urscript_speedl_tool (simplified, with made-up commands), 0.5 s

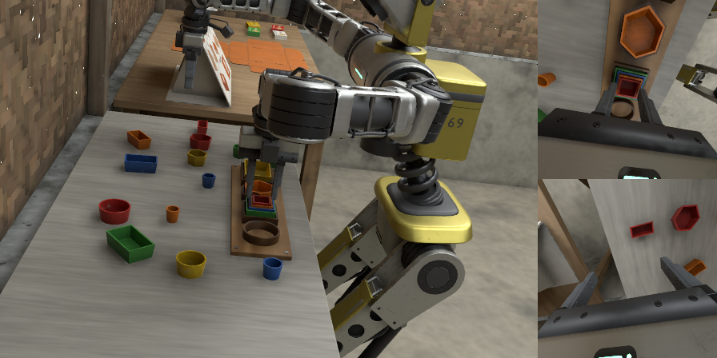R -142 448 1605, 0 100 0, 5 0 -100, 110. L 59 514 1109, 0 100 0, 100 0 5, 38. Base. Camera 581, 6 40 91, 99 -14 0

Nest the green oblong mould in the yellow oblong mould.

right: speedl(in_tool([0.000, 0.000, 0.000, 0.00, 0.00, 0.00]), a=5)
right: rq_move(0)
left: speedl(in_tool([-0.115, -0.165, -0.021, -0.01, 0.01, -0.43]), a=5)
left: rq_move(107)
set_base([0.000, 0.000, 0.000])
